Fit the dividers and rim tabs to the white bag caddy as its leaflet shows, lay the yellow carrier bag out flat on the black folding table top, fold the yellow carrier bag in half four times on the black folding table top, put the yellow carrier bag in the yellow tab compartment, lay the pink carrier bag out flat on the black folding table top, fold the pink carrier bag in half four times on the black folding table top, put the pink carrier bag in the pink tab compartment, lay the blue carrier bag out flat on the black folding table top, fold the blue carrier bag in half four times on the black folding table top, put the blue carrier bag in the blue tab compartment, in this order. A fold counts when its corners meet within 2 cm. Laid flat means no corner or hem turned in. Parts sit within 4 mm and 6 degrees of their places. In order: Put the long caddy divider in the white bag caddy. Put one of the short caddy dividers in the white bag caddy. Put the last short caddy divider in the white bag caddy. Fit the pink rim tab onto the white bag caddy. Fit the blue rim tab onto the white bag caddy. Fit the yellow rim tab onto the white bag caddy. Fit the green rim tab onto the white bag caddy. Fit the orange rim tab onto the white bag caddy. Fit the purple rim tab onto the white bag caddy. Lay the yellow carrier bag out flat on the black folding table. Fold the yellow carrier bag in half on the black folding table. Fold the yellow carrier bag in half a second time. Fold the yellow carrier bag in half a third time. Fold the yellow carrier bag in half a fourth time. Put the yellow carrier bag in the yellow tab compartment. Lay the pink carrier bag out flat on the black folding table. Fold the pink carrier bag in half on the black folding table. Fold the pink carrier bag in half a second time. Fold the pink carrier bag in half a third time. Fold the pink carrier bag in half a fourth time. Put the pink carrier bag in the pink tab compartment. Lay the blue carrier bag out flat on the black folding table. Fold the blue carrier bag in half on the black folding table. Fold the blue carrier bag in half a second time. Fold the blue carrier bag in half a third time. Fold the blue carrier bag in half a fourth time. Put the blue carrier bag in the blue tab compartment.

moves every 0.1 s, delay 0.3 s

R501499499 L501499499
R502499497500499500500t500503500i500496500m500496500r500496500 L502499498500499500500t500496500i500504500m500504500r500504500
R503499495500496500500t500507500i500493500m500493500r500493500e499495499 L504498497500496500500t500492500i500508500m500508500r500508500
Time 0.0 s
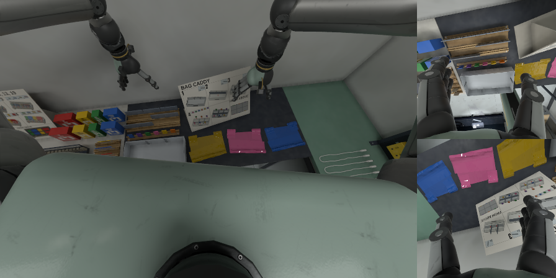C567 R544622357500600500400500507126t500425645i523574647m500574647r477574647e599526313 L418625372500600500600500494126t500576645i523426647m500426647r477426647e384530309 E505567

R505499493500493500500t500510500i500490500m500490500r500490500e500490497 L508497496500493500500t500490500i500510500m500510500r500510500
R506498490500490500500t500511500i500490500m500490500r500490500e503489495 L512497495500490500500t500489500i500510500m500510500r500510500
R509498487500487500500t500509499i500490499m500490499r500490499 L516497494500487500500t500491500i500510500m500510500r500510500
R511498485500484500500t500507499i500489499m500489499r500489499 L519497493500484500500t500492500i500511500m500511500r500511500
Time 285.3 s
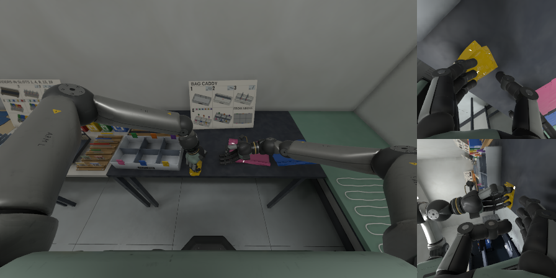C548 R512637353402520498520598500020t500527611i523565647m500565647r477565647e618574297 L486660351513598514566481573035t500527645i523475647m500475647r477474646e417548320 E500549

R510496501492515492500i500493499m500493499r500493499 L498488494503488496500t500511500i500490500m500492499r500490500
R509496502492515492500t500455510 L497491492504485495500t500512500i500489500m500492499r500490500
R507496502492515493500t500475502 L495492489504484495500t500513500i500488500m500491499r500489500
R508496503492515493500 L494493486503484495500t500511500i500490500m500491500r500491500
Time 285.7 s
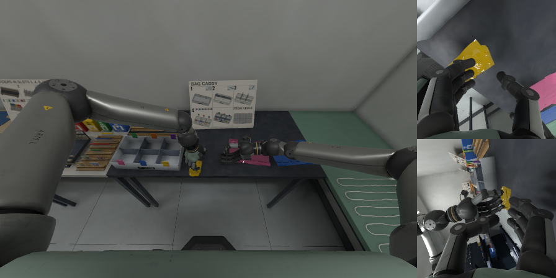C548 R515636354405528510527596489027t500501635i523546647m500546647r477546647e623570293 L485655350513598516562479575045t500530645i523470647m500468647r477470647e415545319 E500549

R508496502492514493500 L495494484503484495500m500494500
R508496502492514492500 L494495483504484495500
R508496502491515492500 L494496482504484495500r500498500e494501498
R508496502491515493500 L495497482504484496500
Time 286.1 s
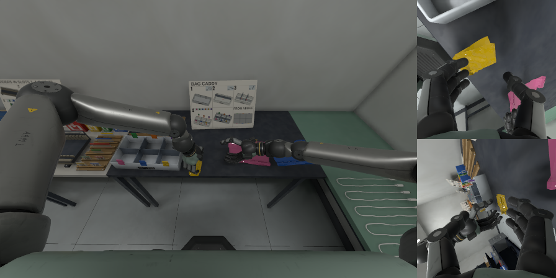C548 R519635356413541528532590470072t500456645i523546647m500545647r477545647e628565288 L484651346516596525541471586067t500543645i523458647m500458647r477458647e408546316 E500549

R507495503492515493500 L496497482504485496500
R508496503492515492500 L497498484505486496500
R507495503492514492500 L498501485506488496500
R507496503492514493500e493487512 L499506486510493498500
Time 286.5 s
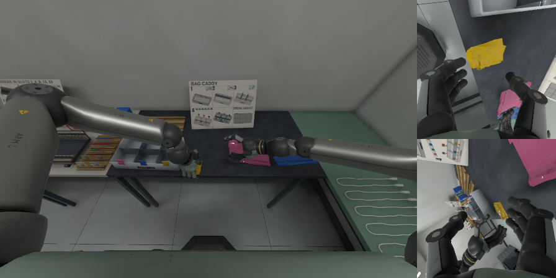C548 R523634358426554540533581451074t500454645i523546647m500546647r477545647e631561286 L482649339515593534516463592074t500547645i523455647m500455647r477455647e405546315 E500549

R507496503492515493500e491488514 L499511487513497499500
R508496503492515492500e490488516 L500517487515500500500
R507496503491515492500 L499522488515500500500
R507496503491515492500 L499526488515500500500
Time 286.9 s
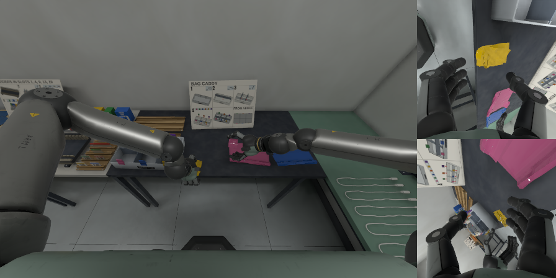C548 R527632360442567547529571435074t500453645i523546647m500546647r477545647e630557288 L481650333513588546499454589074t500547645i523455647m500455647r477455647e408550317 E500549

R507495504492515492500 L500526489514500500500
R507496504492515492500 L500515493509500500500
R507496504491515492500 L500504497
R507496503491514493500
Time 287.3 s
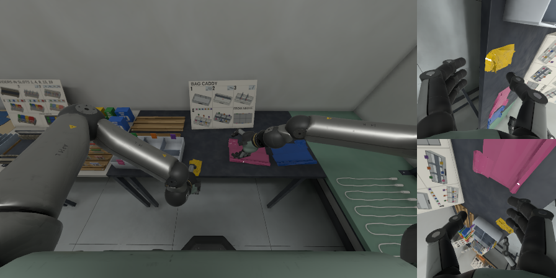C548 R531632361459577549521560423074t500453645i523546647m500546647r477545647e624552295 L481658329513577562498438578074t500547645i523455647m500455647r477455647e416564319 E500549

R506496503492514493500
R504497502495509495500
hold
hold
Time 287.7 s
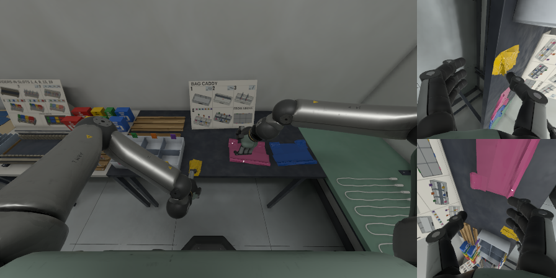C548 R536630363481587545507546412074t500453645i523546647m500546647r477545647e615546304 L481664327513570570499429571074t500547645i523455647m500455647r477454647e419571318 E500549

hold
hold
hold
L498500506
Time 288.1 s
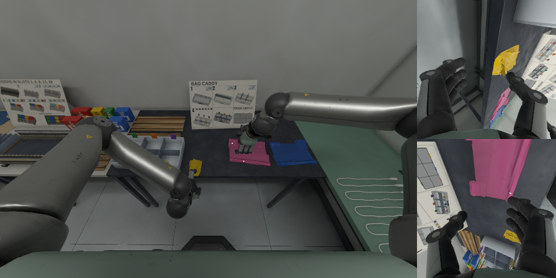C548 R537630364488590542501542409074t500453645i523546647m500546647r477545647e611544307 L481664327513570570499430571074t500547645i523455647m500455647r477454647e419571318 E500549

L497502514
L500504517
L502508515
L501511508e511492502
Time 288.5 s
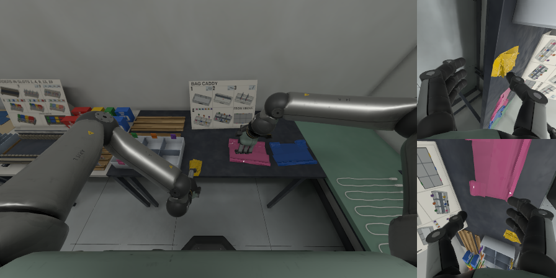C548 R537630364488590542502542409074t500453645i523546647m500546647r477545647e611544307 L481664329513570570498429571074t500547645i523455647m500455647r477454647e422567319 E500549

L499513502e507501500
L499512499
L500509499
L500505499
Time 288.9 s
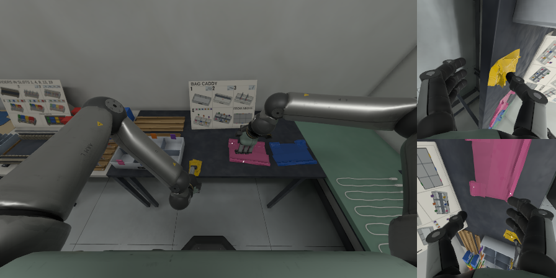C548 R537630364488590542502542409074t500453645i523546647m500546647r477545647e610544307 L481669335512570570499429571074t500547645i523455647m500455647r477454647e430558322 E500549

hold
Lt500496501
Lt500495501
L499501499t500494501
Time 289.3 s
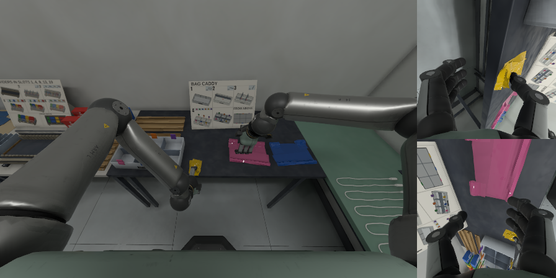C548 R537630364488590542502542409074t500453645i523546647m500546647r477545647e611544308 L481671335513569571499429570078t500551644i523455647m500455647r477454647e433559322 E500549

L497501499t500493500e499497500
L496501497t500492500e494499500
L495501492t500492500e493502499
L495501486t500492500
L497501482t500491500
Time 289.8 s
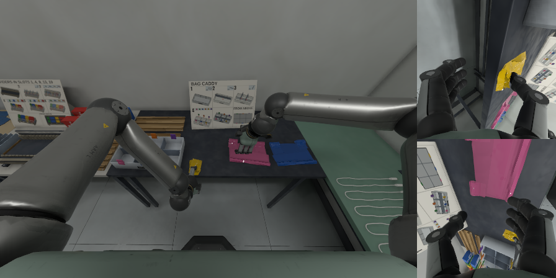C548 R537630364488590542502542409074t500453645i523546647m500546647r477545647e611544308 L480671335513569571499429570078t500551645i523455647m500455647r477454647e432559322 E500549

L499501482
L499501488t500490500
hold
Lt500490501
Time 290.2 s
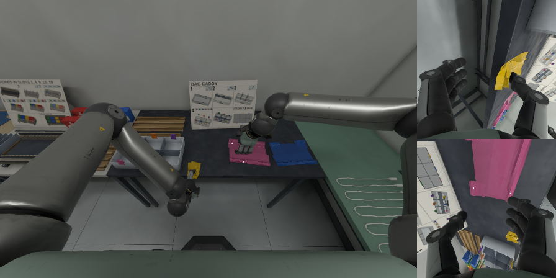C548 R537630364488590542502542409074t500453645i523546647m500546647r477545647e611544307 L479671331513570571499429570077t500550645i523455647m500455647r477454647e429562321 E500549

hold
Lt500489501
L500499500t500496500i500503500m500503500r500503500
L502490507t500498500i500506500m500506500r500506500
L503485515t500500499i500509500m500510500r500510500
L501488519t500501500i500511500m500511500r500511500
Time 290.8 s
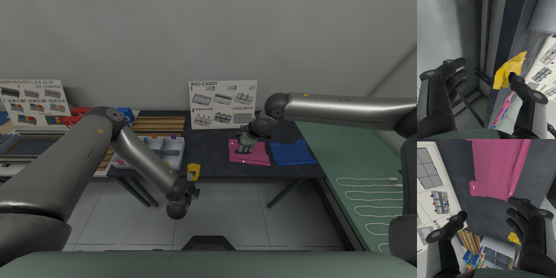C548 R537630364488590542502542409074t500453645i523546647m500546647r477545647e611544307 L479671328513569571499429570076t500549645i523455647m500455647r477454647e427564321 E500549

L500492516i500512500m500512500r500512500
L500494506i500512500m500512500r500512500
L501494498i500512500m500512500r500512500
L500495495i500512500m500512500r500512500
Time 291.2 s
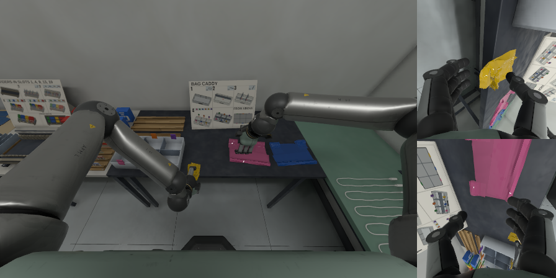C548 R537630364488590542502542409074t500453645i523546647m500546647r477545647e611544307 L480667334513570570499429571066t500547645i523462647m500463647r477463647e425559321 E500549

L499495495i500512500m500512500r500512500
L500495495t500497500i500500499m500500499r500500499
L500496495t500493500i500500499m500498499r500498499
L500499496t500490499i500501498m500499499r500499499
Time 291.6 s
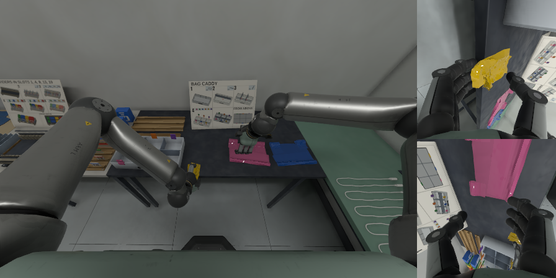C548 R537630364488590542502542409074t500453645i523546647m500546647r477545647e611544307 L480665335513570570499430571053t500547645i523476647m500477647r477476647e423558321 E500549

L500501496t500491499i500503499m500502499r500502499
L500500497t500499500i500500501m500499501r500499501
Lt500499500i500502501m500502501r500502501
Lt500497501i500503501m500503501r500503501
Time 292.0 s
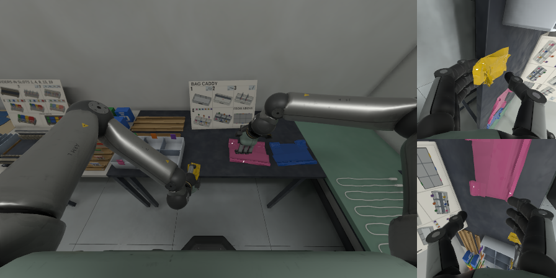C548 R537630364488590542502542409074t500453645i523546647m500546647r477545647e611544307 L480664334513570570499430571046t500543645i523479646m500479646r477479646e421559320 E500549

Lt500492500i500505500
Lt500489500i500505500m500505500r500505500
Lt500488500m500503500
Lt500495500i500503500m500503500
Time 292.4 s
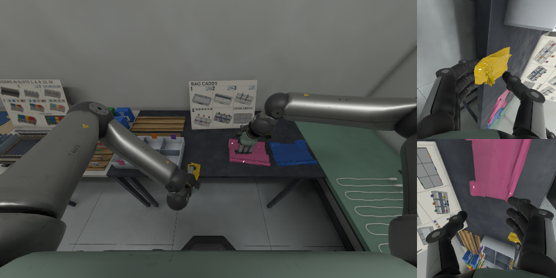C548 R537630364488590542502542409074t500453645i523546647m500546647r477545647e611544307 L480664333513570570499430571040t500539645i523481647m500481647r477481647e421560320 E500549

Lt500497501i500503500m500503500r500502500
Lt500497501i500503500m500503500r500502500
Lm500503500r500502500
Lt500496501i500503500m500504500r500503501
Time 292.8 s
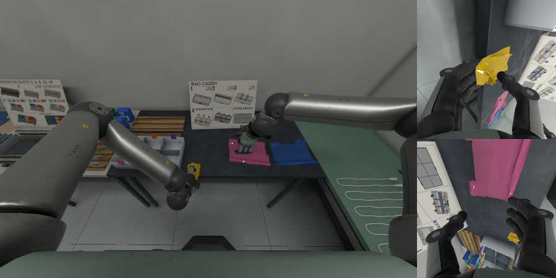C548 R537630364488590542502542409074t500453645i523546647m500546647r477545647e611544307 L480664333513570570499430571027t500529645i523485647m500485647r477485647e421560320 E500549

L500498499t500496500i500504499m500504499r500503500
Lt500495500m500504499r500503500
L500499499t500495500i500505499m500504499
Lt500495500i500505498
Lt500495500m500504499
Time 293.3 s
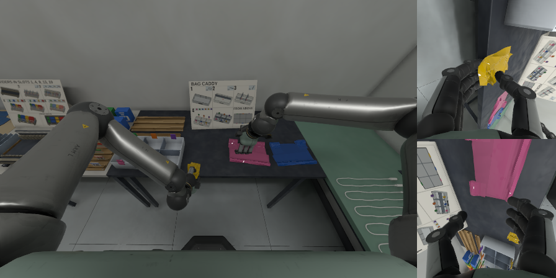C548 R537630364488590542502542409074t500453645i523546647m500546647r477545647e611544307 L480664333513570570499430571017t500525646i523487647m500490647r477488647e420560320 E500549

Lt500494500m500504499
Lt500494499m500505498
Lt500494499i500502499
Lt500493499i500501500m500505498
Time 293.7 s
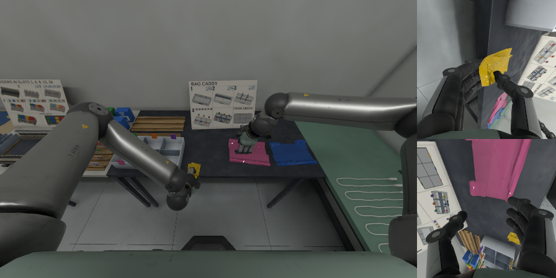C548 R537630364488590542502542409074t500453645i523546647m500546647r477545647e611544307 L480664333513570570499430571010t500519646i523489647m500492646r477490647e420560320 E500549

Lt500493499
Li500499501
hold
Lt500495498m500502499
Lm500504498
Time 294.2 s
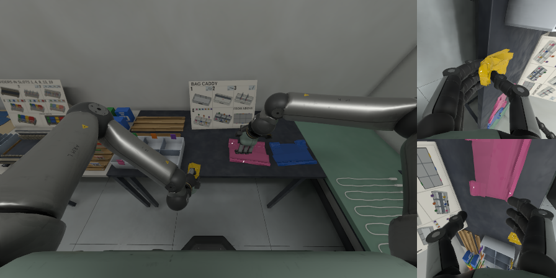C548 R537630364488590542502542409074t500453645i523546647m500546647r477545647e611544307 L480664333513570570499430571003t500513646i523489647m500492646r477490647e420560320 E500549

Li500500499m500505498
Lm500504498
Li500500499
L500497500499500500500m500506498
L500493499497500500500m500505498
L500489499496500500500i500501501
L500486499495500500500m500506498e481499495
L499482500494502501500m500503499e478493495
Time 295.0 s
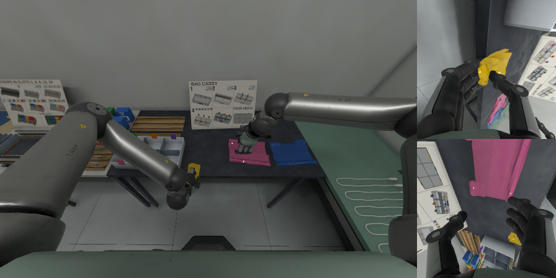C548 R537630364488590542502542409074t500453645i523546647m500546647r477545647e611544307 L480663333513571569499431572003t500511645i523488646m500491646r477490647e420560320 E500549

L498479502492505502500e481478495
L498473505490508503500m500502500
L496467508488511504500
L494463511487512505500
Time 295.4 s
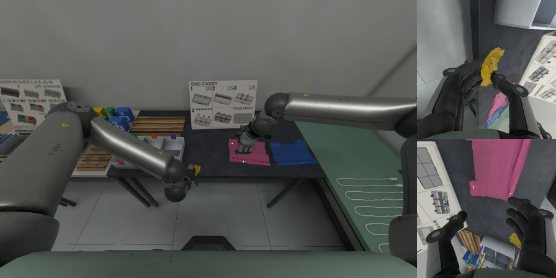C548 R537630364488590542502542409074t500453645i523546647m500546647r477545647e611544307 L480657333513577562501437578002t500511645i523489647m500492646r477490647e412559318 E500549

L492460514487512505500
L492463514487512504500
L492467514487512504500e488472487
L493474513489513505500e498478493
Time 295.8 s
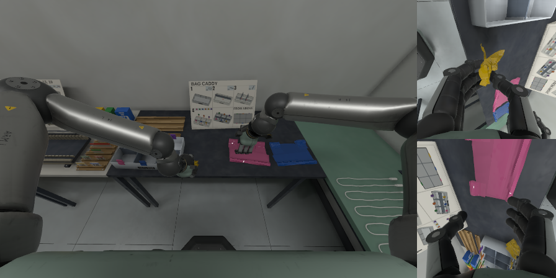C548 R537630364488590542502542409074t500453645i523546647m500546647r477545647e611544307 L478644336517586547515450585002t500511645i523489647m500491647r477490647e403542313 E500549

L494480512492515506500e503484497
L494485510494516506500e506487499
L494486509495516506500
L495487509496516506500
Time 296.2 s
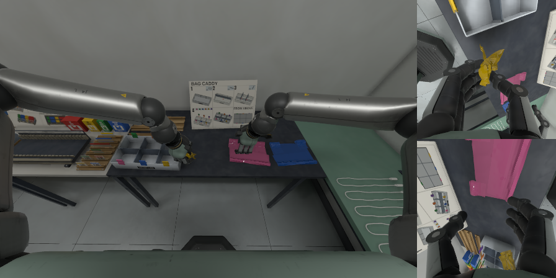C548 R537630364488590542502542409074t500453645i523546647m500546647r477545647e611544307 L475630342518595527535468588002t500511645i523489647m500491647r477490647e397529308 E500549

L495488509496517506500
L495490508496516506500
L494492508496516506500
L493493507496516506500
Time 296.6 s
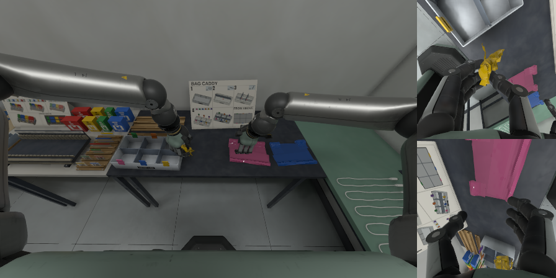C548 R537630364488590542502542409074t500453645i523546647m500546647r477545647e611544307 L472623347514598514561480577002t500511645i523489647m500491647r477490647e400523307 E500549

L492494506496517507500
L491497505496516507500
L489498504496515508500
L487499503497515510500
